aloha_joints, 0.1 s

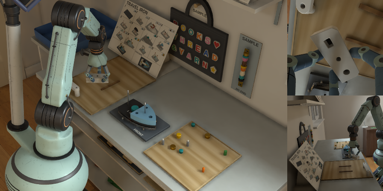R joints -33 11 117 -6 44 48, 334 223 111, 0 2 -100, 98 -20 0, 47, tips 0 -30 145, 32 18 146, -25 11 145. Torso joints 245. Base. Camera -560 -1107 1261, 52 58 -62, 75 -66 0
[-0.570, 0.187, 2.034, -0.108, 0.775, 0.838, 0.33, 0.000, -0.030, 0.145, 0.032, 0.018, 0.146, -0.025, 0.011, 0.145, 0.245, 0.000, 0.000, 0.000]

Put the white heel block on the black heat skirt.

[-0.431, 0.112, 2.068, -0.078, 0.816, 0.459, 0.22, 0.000, -0.024, 0.144, 0.018, 0.009, 0.142, -0.017, 0.011, 0.143, 0.245, 0.000, 0.000, 0.000]
